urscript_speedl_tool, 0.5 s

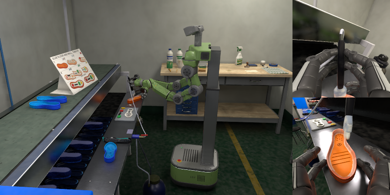R -92 837 2441, -55 35 -76, -81 0 59, 103, tips 18 -57 146, 18 62 147, -18 45 147, -18 -45 147. L -164 664 2382, -76 8 64, 60 -27 75, 9, tips 18 12 145, 18 -13 145, -18 -14 146, -18 13 145. Base. Camera 869, 0 33 94, 100 1 0

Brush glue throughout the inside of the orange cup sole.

speedl(in_tool([0.001, -0.001, 0.000, 0.00, 0.00, 0.00]), a=5) # right
rq_move(46) # right
set_thumb([0.000, 0.000, 0.000]) # right
set_index([0.000, 0.000, 0.000]) # right
set_middle([0.000, 0.000, 0.000]) # right
set_ring([0.000, 0.000, 0.000]) # right
speedl(in_tool([-0.066, 0.056, 0.033, 0.10, 0.05, -0.16]), a=5) # left
rq_move(255) # left
set_thumb([0.000, 0.000, 0.000]) # left
set_index([0.000, 0.000, 0.000]) # left
set_middle([0.000, 0.000, 0.000]) # left
set_ring([0.000, 0.000, 0.000]) # left
set_base([0.000, 0.000, 0.002])
